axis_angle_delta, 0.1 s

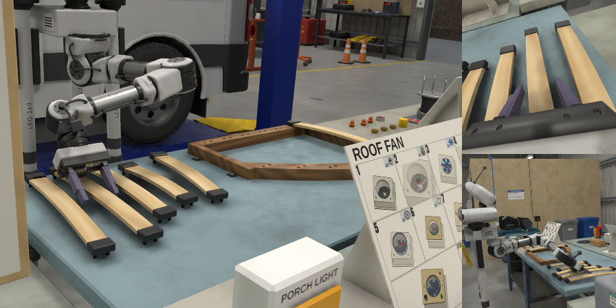R 790 -270 28, 81 -1 -59, -1 -100 0, 62. Base. Camera 1738 -782 479, -69 65 -31, 67 74 6

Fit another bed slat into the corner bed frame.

position: 0.0 0.0 0.1; gripper: 2.2
